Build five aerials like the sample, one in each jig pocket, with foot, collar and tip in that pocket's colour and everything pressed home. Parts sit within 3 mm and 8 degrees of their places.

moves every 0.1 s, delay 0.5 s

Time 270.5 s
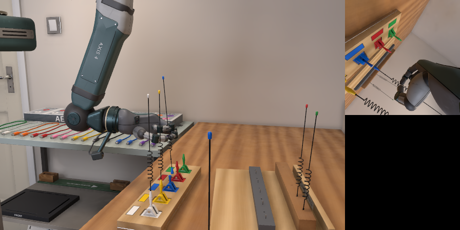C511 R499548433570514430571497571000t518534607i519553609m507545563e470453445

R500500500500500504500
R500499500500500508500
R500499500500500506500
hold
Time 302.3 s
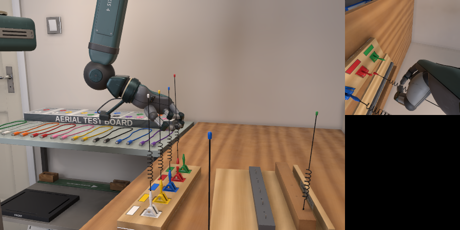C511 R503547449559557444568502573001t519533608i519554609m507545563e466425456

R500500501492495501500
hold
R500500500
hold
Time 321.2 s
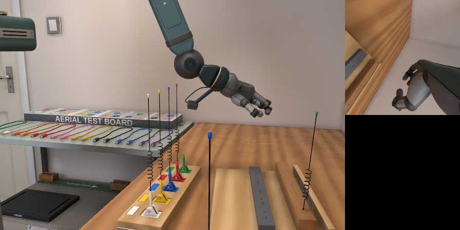C511 R562540452562555444565503576017t517524606i517569608m507543574e468431456

R493519451502509500500
R494530458502508499500
R497537464503507499500
R500539468502506499500
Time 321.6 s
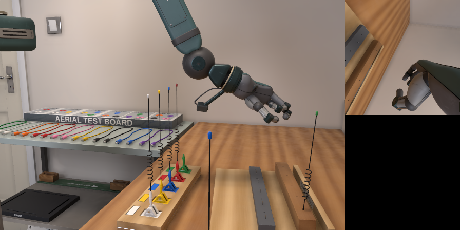C511 R562540427552558438577499564017t517524606i517569608m507543574e467432446

R503531471502505500500
R507516475501504500500
R508504483
R504500493
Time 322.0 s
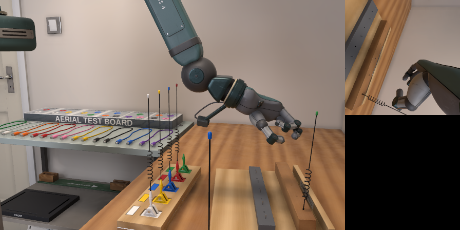C511 R560550410545560434584496554017t517524606i517569608m507543574e468443437

R501500499500500500500
hold
hold
R501499497t501505500i501495500
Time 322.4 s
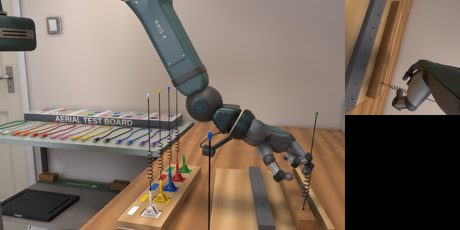C511 R562560398540562432588495548017t517524606i517569608m507543574e467455432

R503500495500501500500
R503500496i500495500
R502500497t500502500i500495500
Ri501495500
Rt500502500i501495500
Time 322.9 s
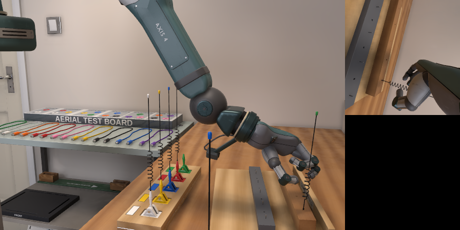C511 R562560397540562432588495548017t517525606i517569608m507543574e467455432

Rt500503500i501495500
Rt500504500i500495500
Rt500504500i500495500
R500500500t500504500i500499500
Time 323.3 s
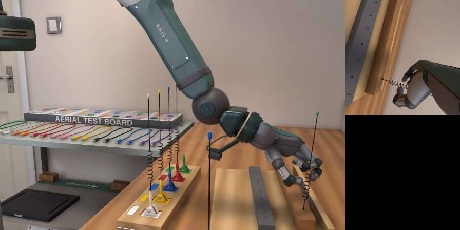C511 R563560396540562432588495547008t518530606i518562608m507543573e467457432

R499500501t500503500
R498500502t500500499i500497498
R498500503500500500500t500501498i501495497m500500498
R499500504t500502498i501494497m500500497
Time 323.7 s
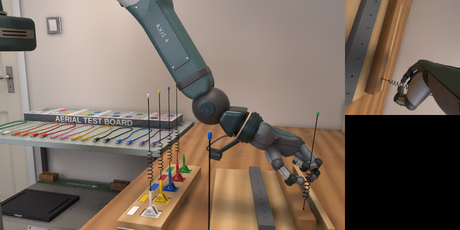C511 R563560396540561432588495547002t518533606i519556608m507543573e467457432

R499498503i501495498m500500497
R499495501500500500500t500502499i500496499m500500497
R500491500i500497499m500500497
R500489500
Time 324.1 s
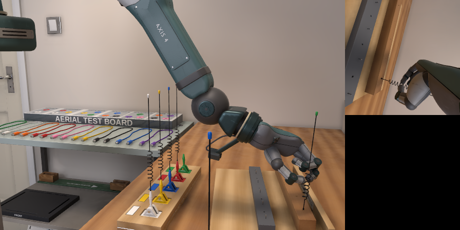C511 R563560396540562432588495547000t518535606i518556608m507543573e467456432

R500488500
R500488500
R500488500
R499491500
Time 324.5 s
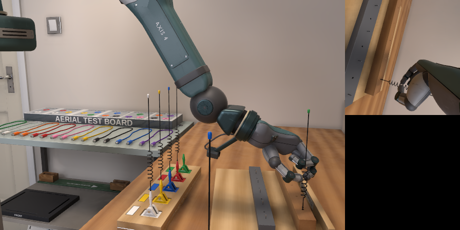C511 R562559397540562432588495547000t518534606i519555609m507544569e467453432

R500495500
hold
R500500500
hold
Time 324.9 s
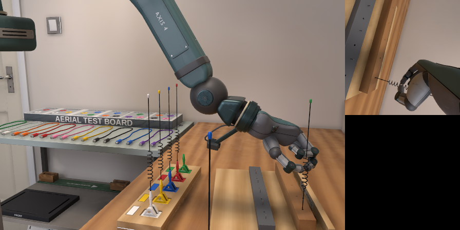C511 R563554397540561432588495547000t518534606i519555609m507544568e467448432

R500498501
R499489506499499500500
R499479512499498500500
R498468520499497499500
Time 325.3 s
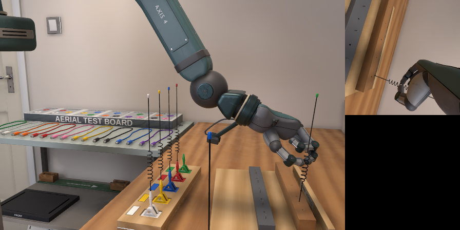C511 R563552397540562432588495547000t518534606i519555609m507544568e467447432

R497462528499496499500
R497463535499494500500
R497471542498493500500i501496498
R496482548498492499500t501503499m500501499
R496490552499491499500t501503498i501496497m500501498
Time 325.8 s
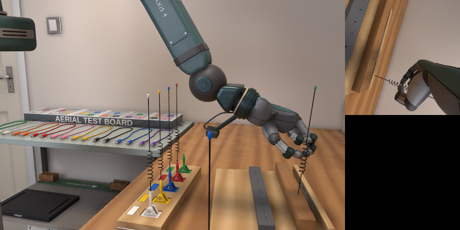C511 R562546401542561433587495549000t518534606i519555609m507544568e466438434

R496496553499491500500t501504498i501495497m500500497
R495500553499491499500t500503498i501496497m500500497
R490502553499491499500i501496498
R484503551499491499500t499502499i500498499m499500500
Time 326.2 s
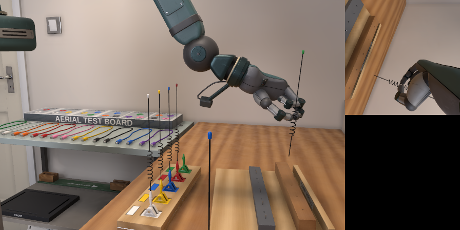C511 R561531417549559436581495558000t518534606i519555609m507544568e465425443

R474505545498492499500m500500502
R464508535498493499500m500500503
R456510524499495499500t500502499i500497498m500500502
R451512514499496499500i501496498
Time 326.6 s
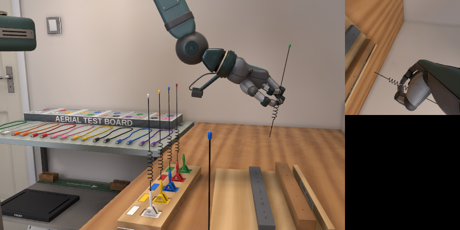C511 R558530443559557443572495570000t518534606i519555608m507544564e464421453

R448513506499498499500t501503498m500500499
R449514501499499499500i501495497m500500498
R454515493499500499500t501504498m500500497
R461516487499502499500t500504498m500501498
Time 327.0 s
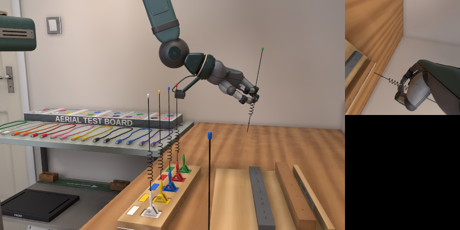C511 R546532458566555448564496577000t518534606i519555608m507544566e463419461

R468515494499500499500m500501498
R474513506499498499500t500503498i501496498
R480509513499496500500t500502499i501497499m500500501
R485506514500496500500t500501499m500499502
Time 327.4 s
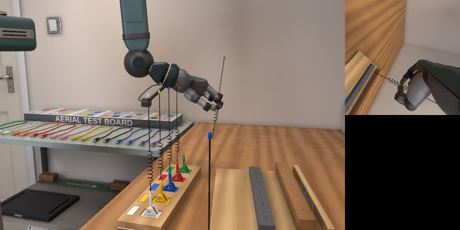C511 R524538460568553449562496579000t518534606i519555608m507544565e464420462

R492503509m500499503
R498501503500499500500m500499503
hold
hold
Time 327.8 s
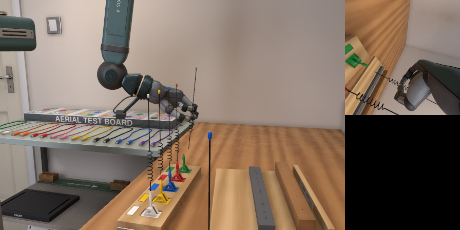C511 R510544461570551450560497580001t518534606i519555608m507545563e466426463

R500499500497498496500
R499499500494497492500
R499500500493497491500
R500500500494497491500
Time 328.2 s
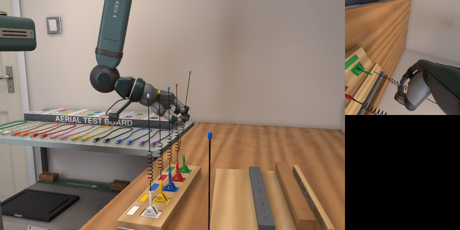C511 R508545463571551451559496581000t518534606i519555609m507544567e466428465

hold
R499501500499499498500
hold
R500500500
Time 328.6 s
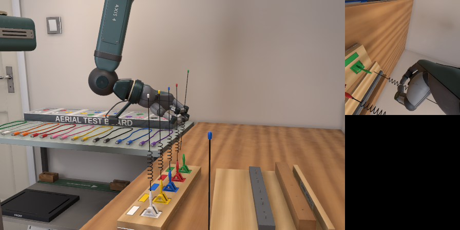C511 R508544463576543451556497583000t518534606i519555609m507544567e467432466

R500500500500500500500
R500501500
R500502500
R500503500
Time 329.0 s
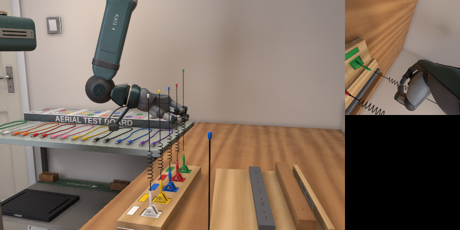C511 R508544463579536450554497584000t518534606i519555609m507544567e468436466

R500503499
R500503499
R500503500
R500503500
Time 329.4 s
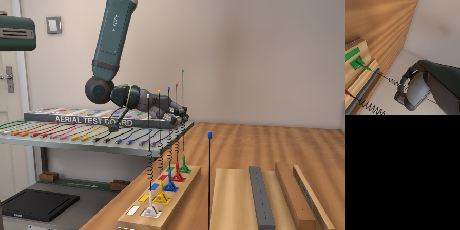C511 R508545463579535450554497584000t518534606i519555609m507544567e468436466

R500503500
hold
hold
hold
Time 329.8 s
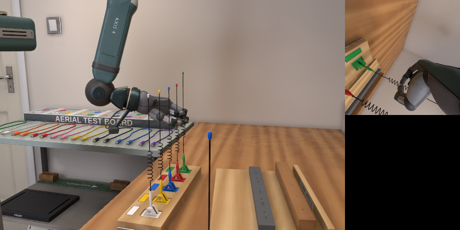C511 R508546463579535450554497584000t518534606i519555609m507544567e469437466

hold
hold
hold
R500501500
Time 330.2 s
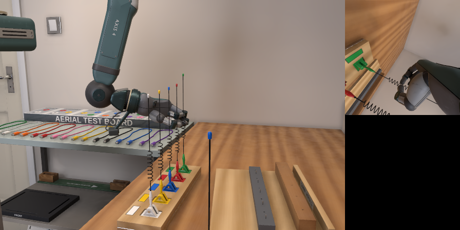C511 R508547463579535450554497584000t518534606i519555609m507544567e469438466

R500502500
R500503500
R500504500
R500505500
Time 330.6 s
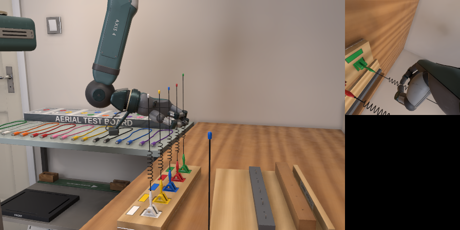C511 R508547463579535450554497584000t518534606i519555609m507544567e469438466

R500505500
R500504500
R500504500
R500503500
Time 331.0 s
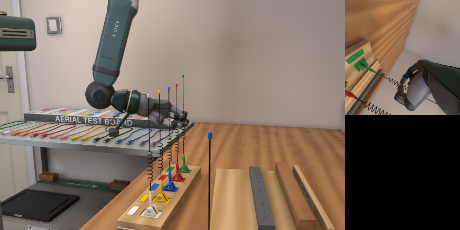C511 R508548463579535450554497584000t518534606i519555609m507544567e469440466

R500502500
hold
hold
hold
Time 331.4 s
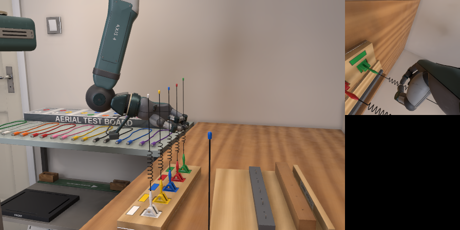C511 R508550463579535450554497584000t518534606i519555609m507544567e469442466

R500502500
R500503500
R500503500
R500503500
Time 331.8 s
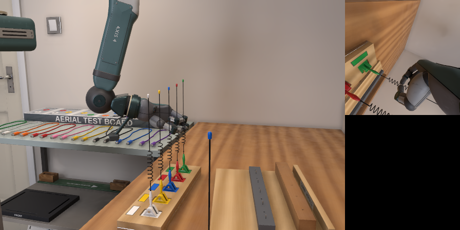C511 R508551463579535450554497584000t518534606i519555609m507544567e469442466

hold
hold
hold
R500501500t500503499i500495497m500500501
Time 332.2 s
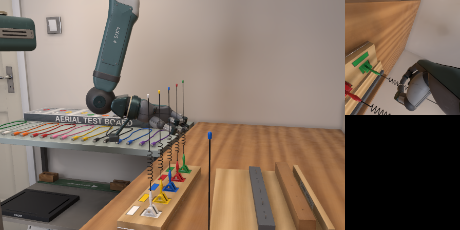C511 R508552463579535450554497584000t518534606i519555609m507544567e469443466

Rt500506497i501492495m500500499
R501503499t501508496i502491494m500501498
R501504499t501510495i502489493m500500497
R501505500t502512494i502488492m500500497
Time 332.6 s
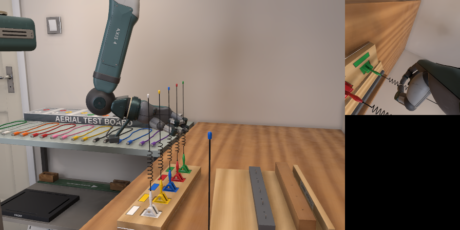C511 R508552463579535450554497584000t518534606i519555609m507544567e469443466

R500506500t503513493i501486490m500501498
R500507499t503515492i501484488
R500506499t504516491i504484488m500501499
R500505500
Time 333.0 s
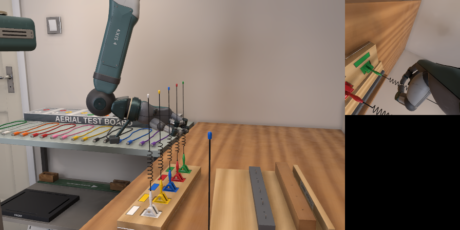C511 R508553463579535450554497584000t517535606i521555609m507544565e469444466

hold
R500501500
R500499500
R500499500500500500500
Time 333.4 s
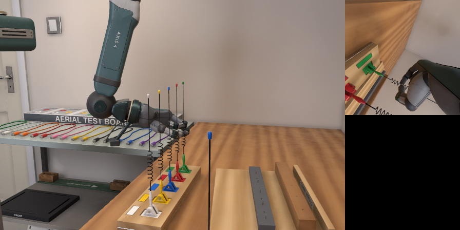C511 R508554463579535450554497584000t516535606i519554608m507545563e470446466

hold
hold
hold
hold
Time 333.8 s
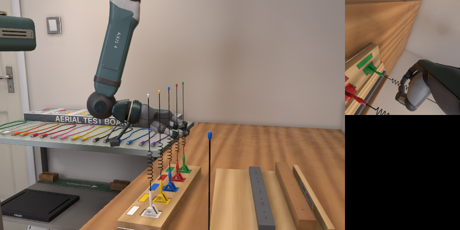C511 R508554463579536450554497584000t517535606i519554608m507545563e470445466

hold
hold
hold
Rt502509495i502490494
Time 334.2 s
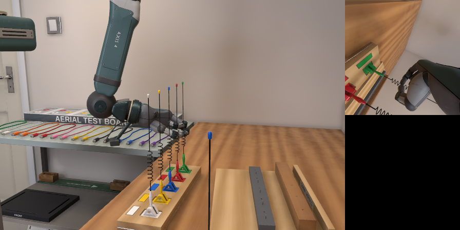C511 R508554463579536450554497584000t517535606i519554608m507545563e470445466

Rt500501500i500499500
Rt500498500i500502500
Rt500495501i499504500
Rt500492500i499511499m500499502
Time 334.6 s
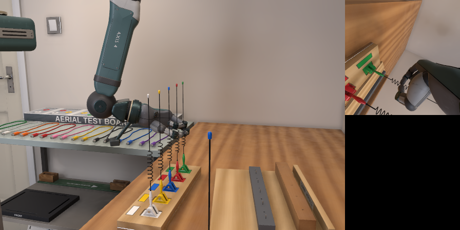C511 R508554463579536450554497584000t517535606i519554608m507545563e470445466

Rt500493500i498510499m500499506
Rt500499500i499506500
Rm500500506
Rm500500505
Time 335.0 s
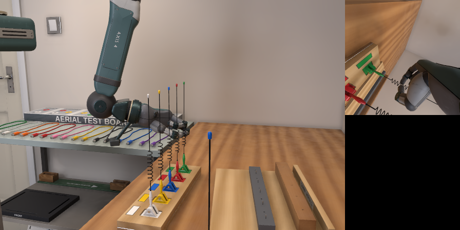C511 R508554463579536450554497584003t517533606i519556609m507545563e470445466

Rm500499505
R497499502
R490498506500498500500
R485498509500497500500
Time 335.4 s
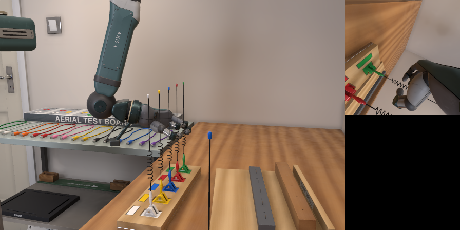C511 R508554463579536450554497584012t517528607i518566608m507544570e470445466

R485498510500497500500
R488499507
R494499503500499500500
hold
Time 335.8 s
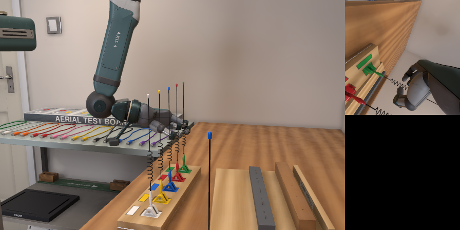C511 R506554464580536451553497584011t517529607i518566608m507543574e469445467

hold
hold
Rt503501501i500502501m500500501
Rt522512502i499519508m499502514
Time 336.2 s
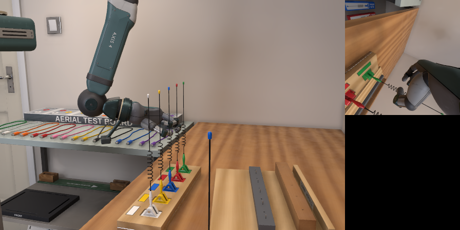C511 R502553467581536453551497586011t517529607i518566608m507543574e469446469

Rt541530496i500546507m497524543
Rt544547483i504563494m497574546
Rt525555471i507556481m499603513
Rt499549469i509532482
Rt489531478i506509492
Rt491512491i504503496m501511491
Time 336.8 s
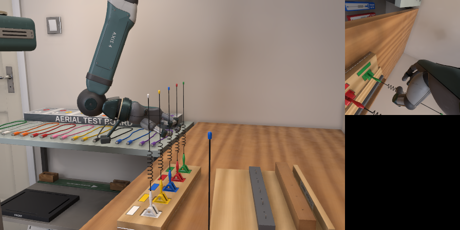C511 R502553467581536453551497586012t540540609i516587617m505546593e469446469

Rt493504500m500506494
R501497500503501501500t496501502m500505495
R503490499510504503500i500501499
R506483498516506504500t499501500m500501499
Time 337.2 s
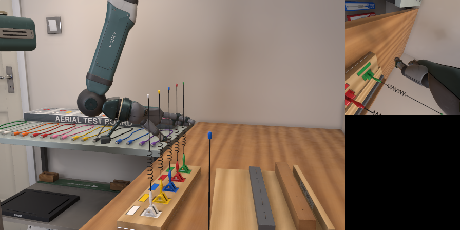C511 R502553467581536453551497586032t566596578i525642599m504645610e469446469

R508478497520508505500
R510475497523510506500t499501499
R511475497524510506500t497501500
R512476497524510506500t496501500
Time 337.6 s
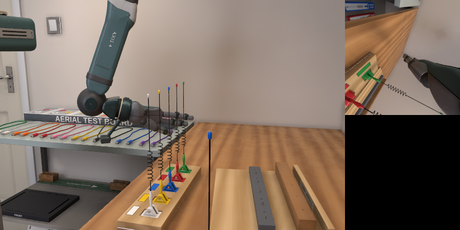C511 R502552467580538454552494585030t557603575i527643597m504653602e469443469

R514476497524511506500t499500500
R516476497523511505500t502499500
R517477497523511505500
R518477498523511505500
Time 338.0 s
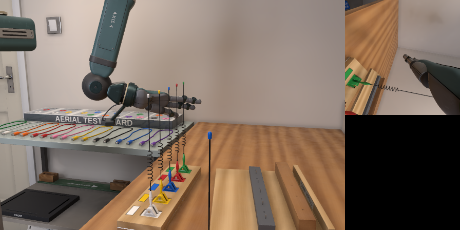C511 R505543466570559459564474572030t556604574i527643597m504653602e466428466

R519477498523512504500
R520481497523512504500
R522489496523512504500
R520500497519510503500
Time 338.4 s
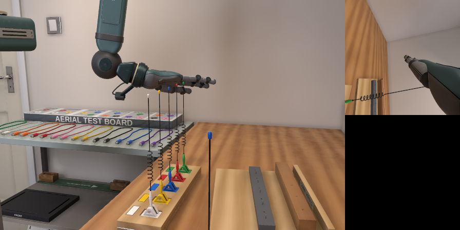C511 R511533466559576473577458548029t554604574i527643597m504653602e461413462

R513512498511506502500
R506515499505503501500
R501509499
hold
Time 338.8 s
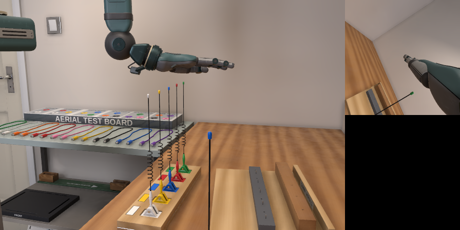C511 R519525465550586492586452517030t555604574i527643597m504653602e456405460

hold
hold
R500506500
R500512500
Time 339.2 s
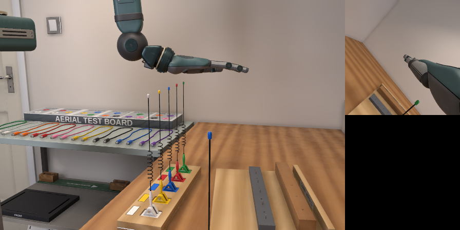C511 R524529465547588502588453502030t555604574i527643597m504653602e459410459

R500515500
R500515500
R500513500
R500511500
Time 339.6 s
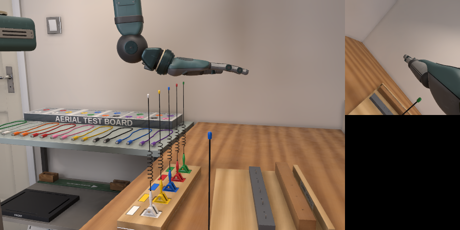C511 R524530465547588502588453503030t555604574i527643597m504653602e459411459

R499513500
R500516501
R500517501
R500519500
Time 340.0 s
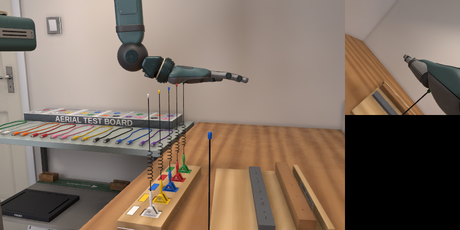C511 R524537465547588502588453503030t555604574i527643597m504653602e462416459

R501519500
R501517501
R502511501
R502503501
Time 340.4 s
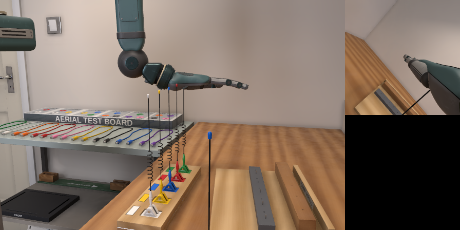C511 R524539465546589502589454503030t555604574i527643597m504653602e463418459

R503494501
R502485501
R500479501
R499478500
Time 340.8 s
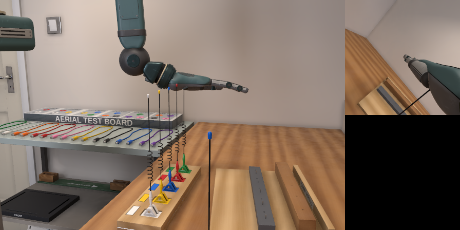C511 R523540464542591501591458503030t555604574i527643597m504653602e463417459

R499485497
R498492491500502499500
R496496480500504499500
R493499471500506500500
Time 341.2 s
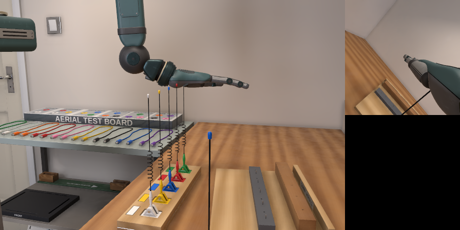C511 R524535465545589501589455503030t555604574i527643597m504653602e461413459

R492500469500506500500
R493500472500506500500
R495500480500504500500
R497501488500502500500
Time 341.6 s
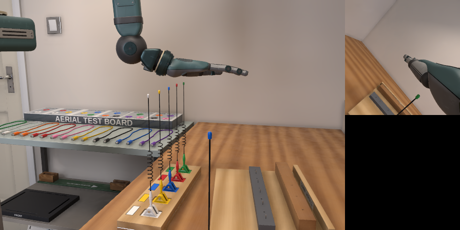C511 R523530462547588501588453501030t555604574i527643597m504653602e459409457

hold
hold
R500500499500500500500
hold
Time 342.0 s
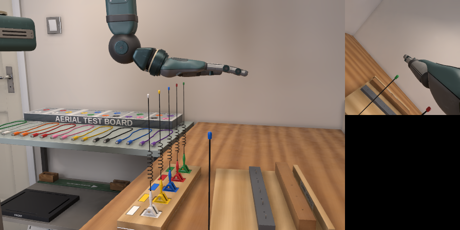C511 R520529450547588497588453493030t555604574i527643597m504653602e458409450

hold
R500505500
R500510500
R500514500
R500515500
